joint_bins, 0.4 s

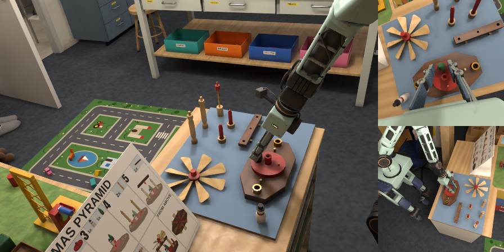R joints -51 43 -41 129 -65 -20 -91, 503 99 94, 42 3 -91, 4 -100 -1, 40. Torso joints 338. Camera 165 797 788, 52 -61 -60, -82 -55 -14

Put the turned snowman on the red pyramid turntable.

123 85 138 134 38 155 197 85 127
